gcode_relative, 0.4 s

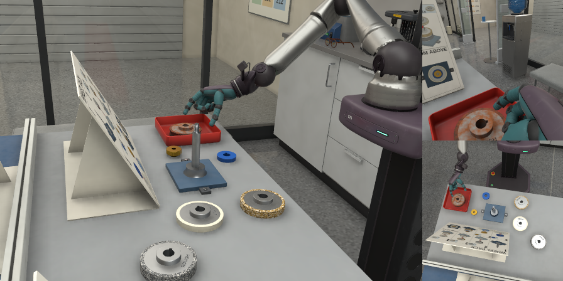R 459 -346 62, 61 28 -75, 56 -81 15, 56, tips 14 -2 125, 15 96 125, 6 43 72, -10 40 63, -22 39 56. Base. Camera 935 792 504, -38 -84 -39, -92 40 5

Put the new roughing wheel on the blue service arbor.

G91 G1 X-6.5 Y84.4 Z7.0 A0.4 B-0.7 C1.0 S56.5
M100 (middle) 0.0 0.6 0.9
M100 (ring) 0.1 0.0 1.2
M100 (little) 0.3 -0.2 2.6
